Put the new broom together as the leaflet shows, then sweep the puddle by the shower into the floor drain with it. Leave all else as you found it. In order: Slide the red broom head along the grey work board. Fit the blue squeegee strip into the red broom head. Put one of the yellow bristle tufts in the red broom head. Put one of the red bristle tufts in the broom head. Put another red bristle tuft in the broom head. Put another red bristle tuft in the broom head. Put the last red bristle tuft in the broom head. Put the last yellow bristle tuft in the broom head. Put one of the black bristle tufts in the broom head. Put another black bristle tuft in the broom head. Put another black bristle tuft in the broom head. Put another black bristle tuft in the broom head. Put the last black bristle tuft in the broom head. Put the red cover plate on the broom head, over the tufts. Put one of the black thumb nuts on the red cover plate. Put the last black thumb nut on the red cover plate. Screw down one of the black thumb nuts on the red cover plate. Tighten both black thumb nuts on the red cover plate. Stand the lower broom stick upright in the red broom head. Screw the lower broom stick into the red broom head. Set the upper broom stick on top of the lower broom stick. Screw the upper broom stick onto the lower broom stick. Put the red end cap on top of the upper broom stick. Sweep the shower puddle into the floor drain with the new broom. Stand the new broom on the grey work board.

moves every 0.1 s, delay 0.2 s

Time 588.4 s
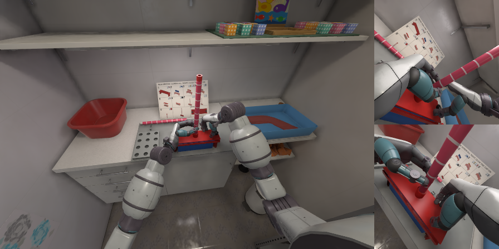C542 R533642387500600501448500585042t521526653i530588654m506589654e594647282 L511626383596500527527500404018t522461652i530423655m506423654e423661243 E492542

Rt501503500i500501501m500501500 L500503504499515501500e442463539
L500504503499512501500
L500504502499509500500
L500503501499507500500
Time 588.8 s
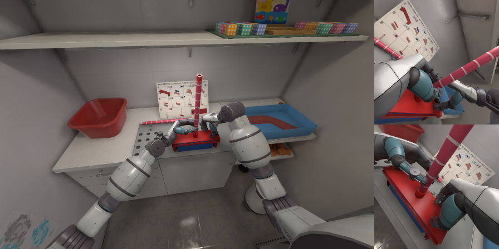C542 R533643387500600501448499585042t521526653i530588654m506589654e594647282 L511626384600500508508500400018t522462653i530424655m506423654e399647258 E492542

Rt500502501 L500503502499506501500
L500503502500507501500
Rt500501500i500501500 L500503501500507501500
L500503502499511500500
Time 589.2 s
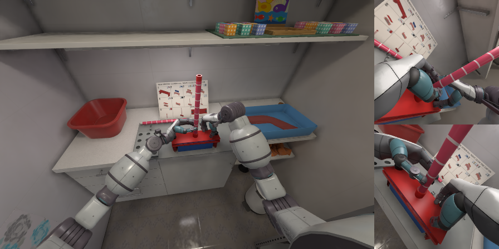C542 R533642387500600500448499585042t521527653i530588654m506590654e594647282 L511626384600500500500500400018t522462653i530423655m506423654e399646261 E492542

Rm500501501 L500503503499515500500
L500503504500518500500
Rt501503500i500500501m500500501 L501503503500518501500e509491525
L501502502500514501500
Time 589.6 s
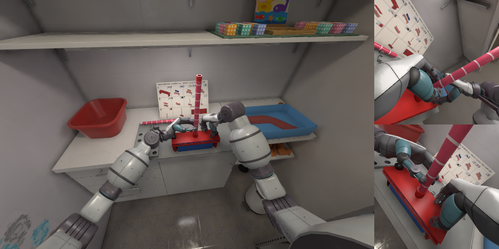C542 R533643387500600500448500585042t521526653i530588653m506589654e594647282 L511626384599500487487500401018t522462653i530424655m506423654e402646264 E492542

hold
Rt500503500m500501500
Rt500502500
Ri500502500
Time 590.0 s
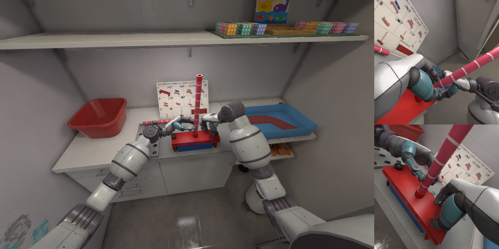C542 R533642387500600501448499585042t521526653i530587654m506588654e594647281 L511626385596500473473500404017t522461653i530424655m506423654e405644271 E492542

L502503500499504500500
Rt500501501i500502501 L503503501499510500500
Rt500502500 L503503503500515500500
Rt500503500i500501501 L503503504500518501500
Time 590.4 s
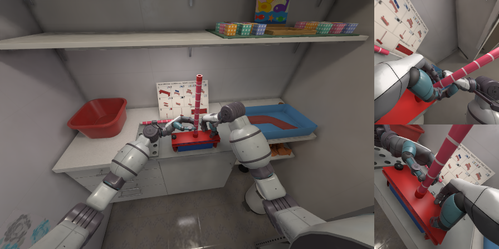C542 R533642387500600501448499585042t521526653i530588653m506589654e594648282 L511626385595500470470500405017t522461653i530424655m506423654e405643272 E492542

Rt500502500 L504503504500518501500
Ri500502500 L505503503500519501500
L506503502500519500500t502470489m500509497
Rt500501500i500503501 L506503502500519501500
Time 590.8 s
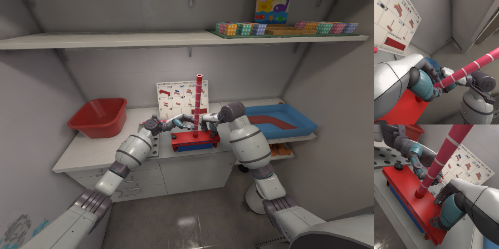C542 R533642387500600501448499585042t521525653i530587654m506589654e594647282 L511626386585500447447500415015t522459652i530424655m506423653e412637286 E492542

Rm500501501 L507503502500518501500
Rt500502500 L507503502500518501500
L507503501500516501500t502478492i499519493m500507498
L506503499500510501500t501484494i500516494m500506498
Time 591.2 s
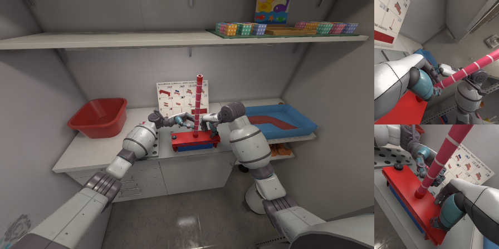C542 R533642387500600501448499585043t521524653i530586653m506588654e594648282 L511626386573500431431500427013t522458652i530425654m506424653e418631296 E492542

Lt501488496i500513496m500504499
Rt500502500 Lt500493498i500510497m500502500
Lt500497499i499506498m500501500
L501501502500500500500t499502500i499504499m500499500
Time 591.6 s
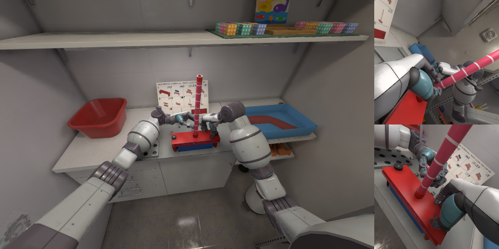C542 R533642387500600501448499585042t521524653i530586654m506588654e594648281 L511626387565500424424500435013t522458652i530425654m506424654e424624304 E492542

hold
Li500504499
hold
L500501501500500500500
